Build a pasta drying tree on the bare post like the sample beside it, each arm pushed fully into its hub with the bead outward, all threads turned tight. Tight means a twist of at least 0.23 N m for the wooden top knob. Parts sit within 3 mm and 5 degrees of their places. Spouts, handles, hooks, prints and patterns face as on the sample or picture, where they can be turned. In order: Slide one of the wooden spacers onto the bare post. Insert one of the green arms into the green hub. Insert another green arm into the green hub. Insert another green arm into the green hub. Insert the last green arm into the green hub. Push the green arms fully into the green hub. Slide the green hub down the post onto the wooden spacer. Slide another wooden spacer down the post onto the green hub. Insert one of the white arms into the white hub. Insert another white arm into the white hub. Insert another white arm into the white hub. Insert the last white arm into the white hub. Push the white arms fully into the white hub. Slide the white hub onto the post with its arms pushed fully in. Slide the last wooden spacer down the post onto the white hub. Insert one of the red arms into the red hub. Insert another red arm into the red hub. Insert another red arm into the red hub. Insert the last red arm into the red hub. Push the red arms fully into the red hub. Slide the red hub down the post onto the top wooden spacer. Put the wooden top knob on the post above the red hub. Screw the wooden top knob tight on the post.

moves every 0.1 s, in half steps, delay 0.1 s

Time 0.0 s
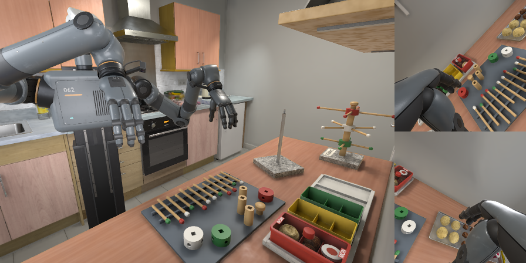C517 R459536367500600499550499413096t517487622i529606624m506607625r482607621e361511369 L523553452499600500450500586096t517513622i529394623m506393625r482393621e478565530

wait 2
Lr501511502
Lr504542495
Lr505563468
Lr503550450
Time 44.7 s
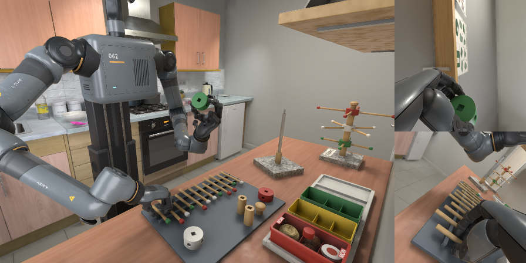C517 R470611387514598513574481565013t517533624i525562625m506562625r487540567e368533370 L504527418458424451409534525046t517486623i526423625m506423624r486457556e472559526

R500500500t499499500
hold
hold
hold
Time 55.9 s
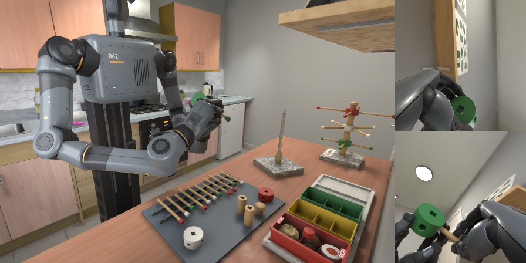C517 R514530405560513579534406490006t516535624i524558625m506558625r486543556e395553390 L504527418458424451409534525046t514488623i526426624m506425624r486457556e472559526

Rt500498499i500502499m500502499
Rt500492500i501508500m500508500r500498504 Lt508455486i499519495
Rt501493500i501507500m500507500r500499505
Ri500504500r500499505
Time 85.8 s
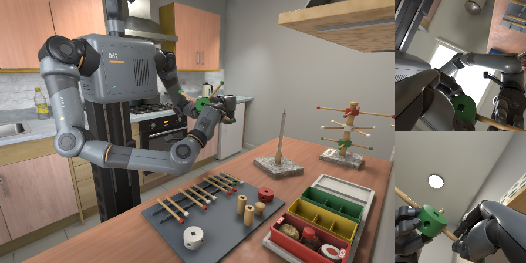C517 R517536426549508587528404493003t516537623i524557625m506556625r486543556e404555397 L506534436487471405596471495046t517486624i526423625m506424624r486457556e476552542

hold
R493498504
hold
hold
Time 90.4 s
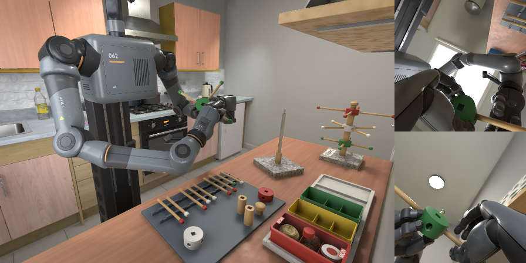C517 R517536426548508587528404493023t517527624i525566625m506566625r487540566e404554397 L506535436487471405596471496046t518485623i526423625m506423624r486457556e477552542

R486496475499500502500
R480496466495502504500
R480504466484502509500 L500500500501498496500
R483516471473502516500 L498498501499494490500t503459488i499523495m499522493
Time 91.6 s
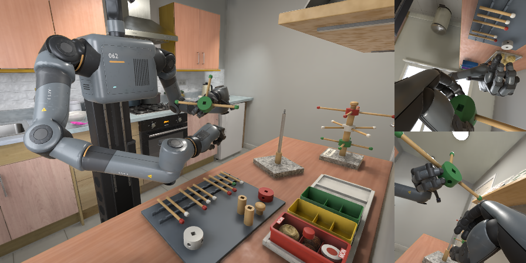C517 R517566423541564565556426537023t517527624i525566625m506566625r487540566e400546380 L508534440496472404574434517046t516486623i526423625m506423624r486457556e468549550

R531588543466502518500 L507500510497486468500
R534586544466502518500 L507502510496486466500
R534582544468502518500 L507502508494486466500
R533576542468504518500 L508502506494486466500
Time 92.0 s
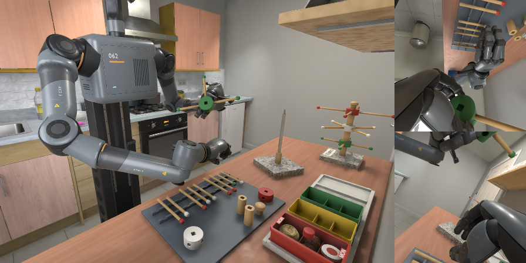C517 R523584431533581549565443551023t517527624i525566625m506566625r487540566e408543380 L510534442499470405555420525046t516486623i526423625m506423624r486457556e464549553

R528570540466504518500 L506504505494488466500
R525564536468502518500 L504504505494488466500
R521554529470500517500 L503504503495488468500
R516544520471502517500 L502504501496490470500
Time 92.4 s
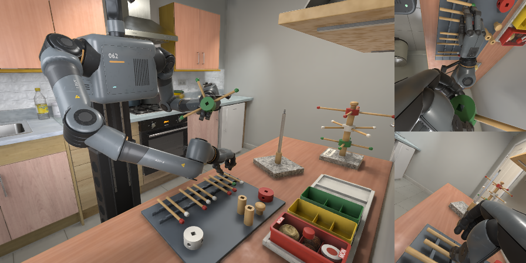C517 R529599439522594527572466561023t517527624i525566625m506566625r487540566e422537382 L511535443499466406531411532046t516486623i526423625m506423624r486457556e456548554

R509528510476502511500 L502502501496492478500
R504516505485500506500 L500500500496494487500
R500506500493500504500
hold
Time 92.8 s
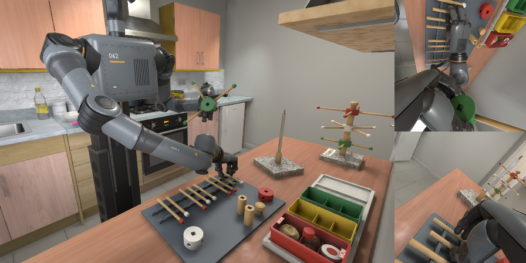C517 R530605440514598512574481564023t517527624i525566625m506566625r487540566e434529383 L512535443499463407516408536046t516486623i526423625m506423624r486457556e450548553

L500500500
hold
R501500502t500503500i500496500m500497500
R499504502t501504499i500497499m500498499
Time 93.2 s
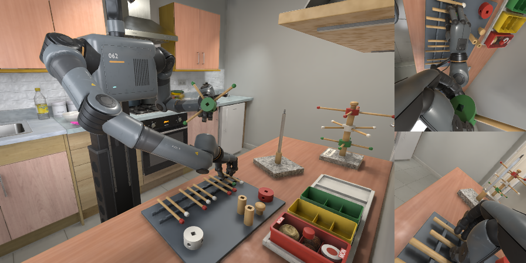C517 R530605440514598512574481564022t517527624i525566625m506566625r487540566e434528383 L512535443499463407516408536046t516486623i526423625m506423624r486457556e450548553

R499506502500498500500t502517496i499491498m500492497r500500498
R499508502t500501500i500499500m500499500r500500501
R499508502501498498500t501509497i500495498m500495498r500500499
R499508502t499494502i500502501m500501502r500500501
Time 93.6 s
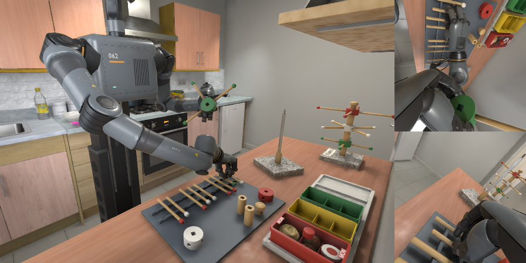C517 R530607441514598513574481565008t518536622i525560624m506561623r487540566e433530384 L512535443499463407516408536046t516486623i526423625m506423624r486457556e450548553

R500508500500500500500t500505499i500497500m500498500r500500499
R500508500t501512496i500494498m500495498r500500497
R500508500t499496501i500502500m500501500r500500501
R500508500
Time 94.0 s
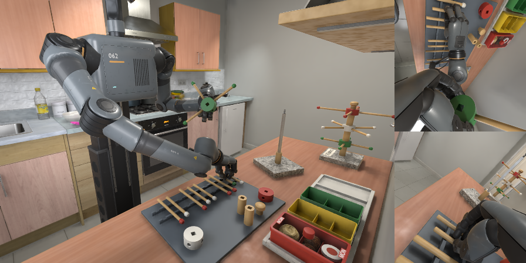C517 R530608441514598513574481565000t518542620i524556623m506557622r487540564e433531385 L512535443499463407516408536046t516486623i526423625m506423624r486457556e450548553

R500500500t499487504
Rt500491502i500502501m500502501
Rt500498501
hold
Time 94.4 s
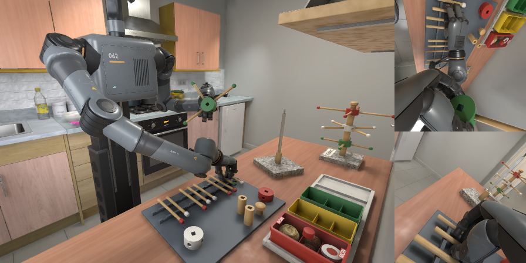C517 R530609441514598513574481565016t517530624i525562624m506561624r487540567e433532385 L512535443499463407516408536046t516486623i526423625m506423624r486457556e450548553

Rt500502499
R500498500t500502499
hold
R500500500 Lt507459487i499522495m499522492
R500502500
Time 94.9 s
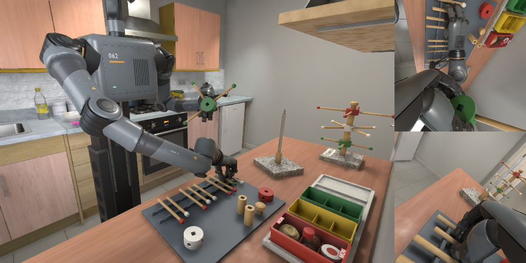C517 R530608441514598513574481565014t517532623i525562625m506562625r487540567e433531385 L512535443499463407516408536046t516486623i526423625m506423624r486457556e450548553

R500504500
R498506501
R498506501
R500504500
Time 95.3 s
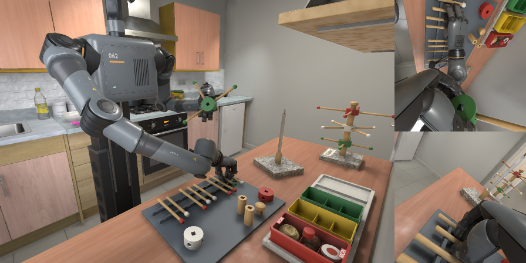C517 R530609441514598513574481565014t517532623i525562625m506562625r487540567e433532386 L512535443499463407516408536046t519486624i526423625m506424624r486457556e450548553

R501504502 Lt503458487i499522495m499521493
R500506500
R500506500
R500506500
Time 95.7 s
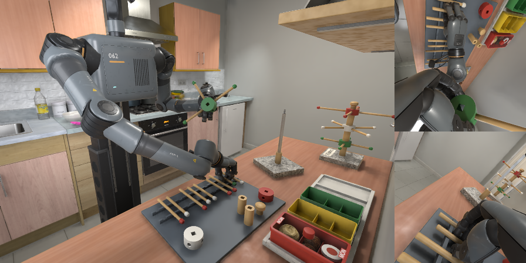C517 R530611441514598513574481565013t517532623i525562625m506562625r487540567e433533387 L512535443499463407516408536046t517486624i526423625m506424624r486457556e450548553

R498506501
R498508499
R500500500
Rt501499501
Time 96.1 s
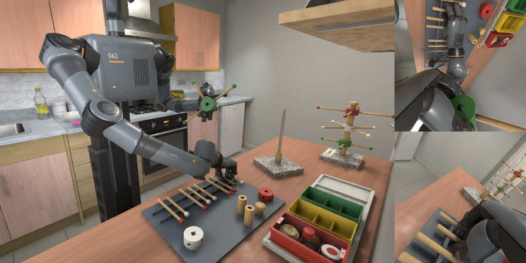C517 R530611441514598513574481565012t516533623i525562625m506562625r487540567e433533387 L511535443499463407516408536046t517486624i526423625m506424624r486457556e450548553

hold
hold
hold
Rt500499500
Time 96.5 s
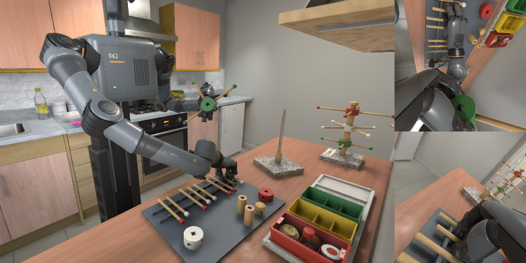C517 R530610441514598513574481565013t517533624i525562625m506562625r487540567e433533387 L511535443499463407516408536046t517486624i526423625m506424624r486457556e450548553

hold
R498500501
R498498499 Lt504459487i499522495m499522493
Li499522495m499522493
R500498500 Li499522495m499522493
Li499522495m499522492
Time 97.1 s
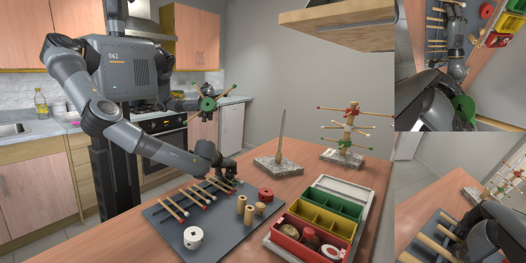C517 R530610441514598513574481565013t517532624i525562625m506562625r487540567e433533387 L512535443499463407516408536046t517486624i526423625m506423624r486457556e450548553

Li499522495m499522492
Li499522495m499522492
Li499522495m499522492
R500498500 Li499522495m499522492
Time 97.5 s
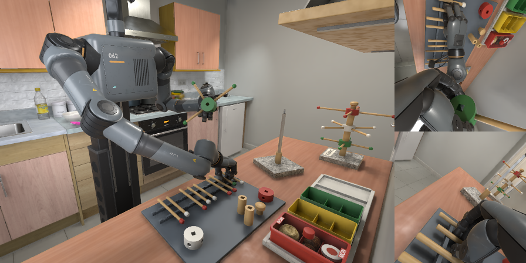C517 R530610441514598513574481565014t517532624i525562625m506562625r487540567e433533387 L512535443499463407516408536046t517486624i526423625m506423624r486457556e450548553

Li499522495m499522492
Li499522495m499522492
Li499522495m499522492
Li499522495m499522492
Li499522495m499522492
Rt500505500i500495500m500495500 Li499522495m499522492
Li499522495m499522492
Rt500505500i499494500m500495500 Li499522495m499522492
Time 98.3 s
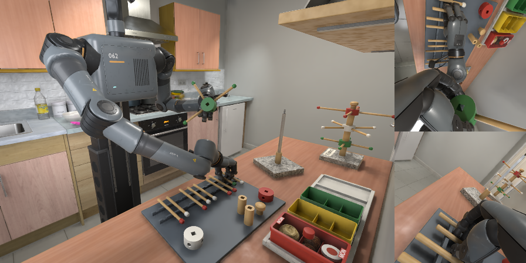C517 R530610441514598513574481565009t517534624i525560625m506559625r487540567e433533386 L512535443499463407516408536046t517486624i526423625m506423624r486457556e450548553

Rt500501500i500498500m500499500 Li499522495m499522492
Rt502515495i499493497m500493497r500500498 Li499522495m499522492
Rt504530486i499486493m500487492r500500497 Li499522495m499522492
Rt506539478i498480490m500482489r500500497 Li499522495m499522492
